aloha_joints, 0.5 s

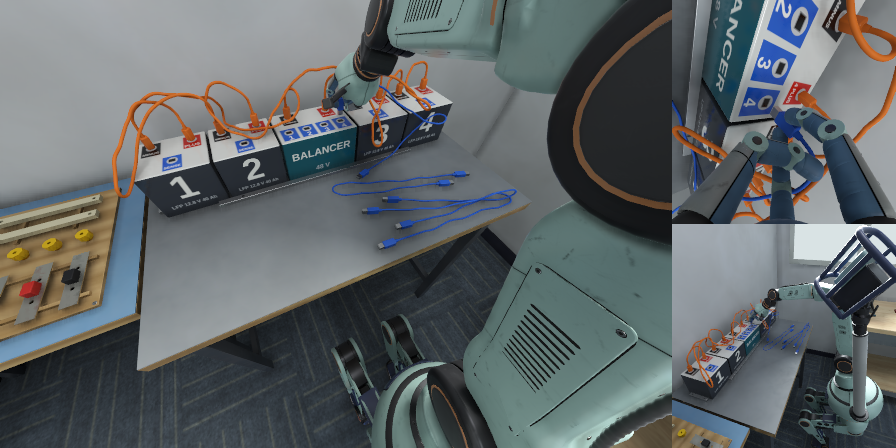R joints 11 -2 93 17 35 -15, 603 -67 175, 67 1 -74, 74 -9 67, 21, tips 0 28 102, 12 2 149, -14 3 149. Torso joints 34. Base. Camera 86 180 448, 54 -24 -81, -41 -91 0
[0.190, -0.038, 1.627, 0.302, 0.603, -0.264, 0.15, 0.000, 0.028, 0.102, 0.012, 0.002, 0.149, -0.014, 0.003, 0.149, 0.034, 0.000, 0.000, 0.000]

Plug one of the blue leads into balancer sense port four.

[0.191, -0.038, 1.654, 0.312, 0.579, -0.288, 0.04, 0.000, 0.028, 0.102, -0.007, 0.000, 0.140, 0.006, 0.000, 0.140, 0.034, 0.000, 0.000, 0.000]
